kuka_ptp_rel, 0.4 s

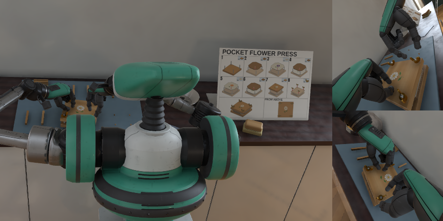R joints 84 10 -67 100 48 -82 51, 497 150 95, -9 13 -99, 86 52 -1, 15, tips 15 26 124, 15 68 125, 6 44 74, -10 40 66, -22 39 60. L joints 109 80 -104 105 141 -34 -64, 554 237 71, 22 -33 -92, -50 77 -40, 0, tips 15 -37 124, 16 -58 126, 6 -44 74, -10 -40 66, -22 -39 59. Torso joints 129. Base. Camera -918 218 1184, 78 -19 -60, -15 -98 12

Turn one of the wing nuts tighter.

R: PTP_REL {A1 -1.69, A2 -0.05, A3 -1.42, A4 -0.65, A5 -1.83, A6 1.88, A7 0.06}
R: GRIP(8.2)
R: SET_thumb({thumb_x -0.3, thumb_y 4.1, thumb_z 0.0})
R: SET_index({index_x -0.3, index_y -2.5, index_z -0.4})
R: SET_middle({middle_x -0.4, middle_y -0.1, middle_z -0.2})
R: SET_ring({ring_x -1.0, ring_y 0.0, ring_z -0.3})
R: SET_little({little_x 0.8, little_y 0.0, little_z -0.1})
L: GRIP(22.0)
